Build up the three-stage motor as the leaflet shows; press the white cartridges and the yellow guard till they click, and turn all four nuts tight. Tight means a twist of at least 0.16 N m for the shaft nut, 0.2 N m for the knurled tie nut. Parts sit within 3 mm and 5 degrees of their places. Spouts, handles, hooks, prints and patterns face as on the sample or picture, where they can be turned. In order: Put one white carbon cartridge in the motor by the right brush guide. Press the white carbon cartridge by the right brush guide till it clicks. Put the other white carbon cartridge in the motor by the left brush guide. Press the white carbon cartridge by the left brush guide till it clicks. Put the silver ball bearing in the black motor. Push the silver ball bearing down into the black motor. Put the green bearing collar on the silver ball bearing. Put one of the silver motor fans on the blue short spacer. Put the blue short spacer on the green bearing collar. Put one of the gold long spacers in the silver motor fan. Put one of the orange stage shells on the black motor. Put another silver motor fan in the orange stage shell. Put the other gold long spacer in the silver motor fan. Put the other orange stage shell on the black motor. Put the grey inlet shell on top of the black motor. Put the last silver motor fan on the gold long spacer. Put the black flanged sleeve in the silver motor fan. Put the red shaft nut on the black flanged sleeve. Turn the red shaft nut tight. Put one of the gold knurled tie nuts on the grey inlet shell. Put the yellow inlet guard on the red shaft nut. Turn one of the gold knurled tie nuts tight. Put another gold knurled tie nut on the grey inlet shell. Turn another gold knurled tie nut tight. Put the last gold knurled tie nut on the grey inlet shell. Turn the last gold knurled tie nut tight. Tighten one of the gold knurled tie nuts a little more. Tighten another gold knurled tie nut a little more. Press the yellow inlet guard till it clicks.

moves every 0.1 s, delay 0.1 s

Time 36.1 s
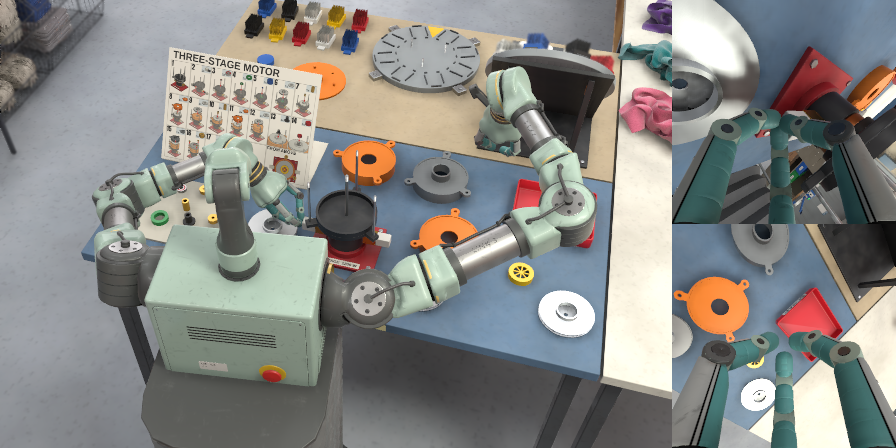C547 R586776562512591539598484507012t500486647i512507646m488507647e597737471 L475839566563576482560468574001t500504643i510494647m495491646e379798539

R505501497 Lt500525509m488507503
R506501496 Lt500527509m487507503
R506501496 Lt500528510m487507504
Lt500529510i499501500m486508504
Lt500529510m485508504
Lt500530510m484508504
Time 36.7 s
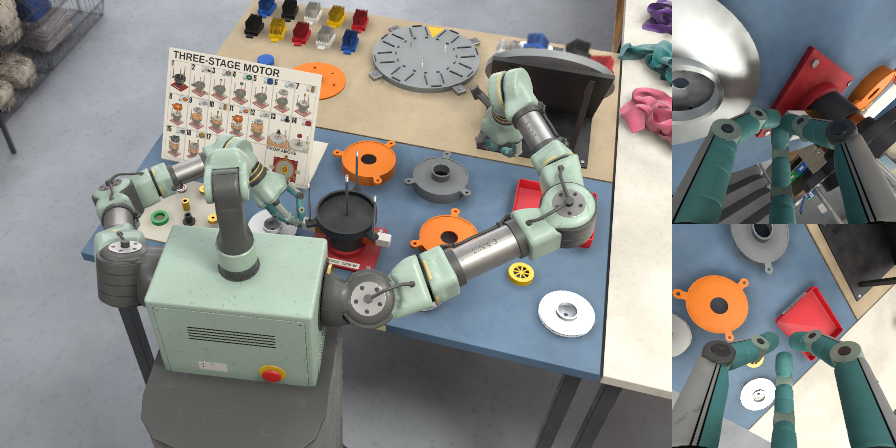C547 R587776561512591539598484507012t500486647i513507646m488507647e598737470 L474839565562576482560468574001t500505643i510494647m495493646e379798539

Lm483509504
Lt500532510i501500500m480508504
L514495492t500534510i501499500m478508504
L506496494t500535510m477507504
L494489499m476507503
L484480504t500533509m476504504
L470475512503502501500
L457479519505503506500t500500499m482503502
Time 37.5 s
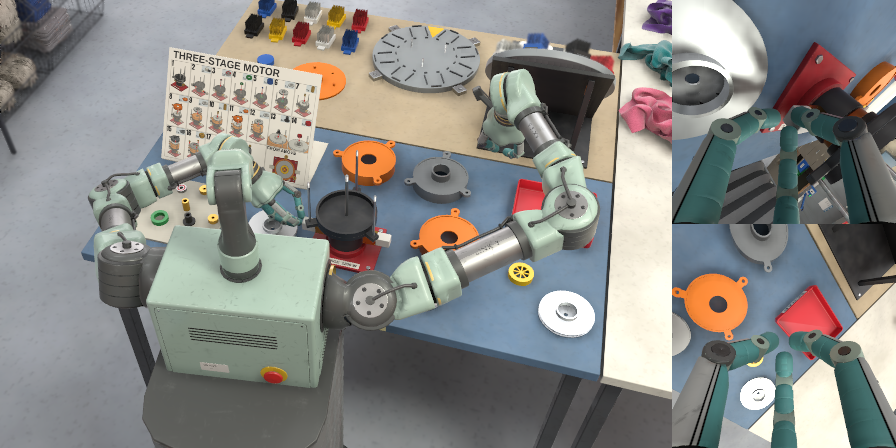C547 R588776561512591539599484507012t500486647i513507646m488507647e598737470 L472837565563575481561467573021t500528651i511494647m485498647e376797538

L443488526507504510500t500479495m509495499
L439494529508506513500t500476494m516493498
L437498530509506514500t500484496m517494498
L439498530509507515500
L439499530509507515500t500497499m504499499
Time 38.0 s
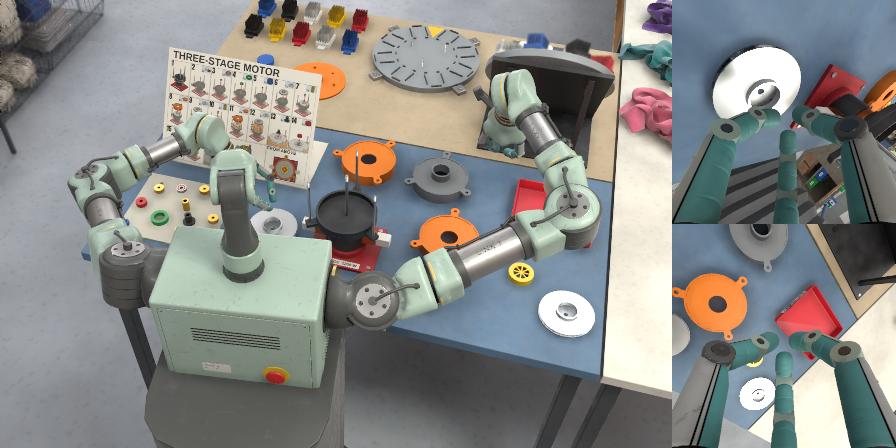C547 R588776561512591539599484507012t500486647i513507646m488507647e598737471 L452833575552584484569469566014t500516648i511494647m484494648e367785539

L440499530508507515500
L439499530508507515500
L440499529507507515500
L439499529507507515500
L439500529507508515500
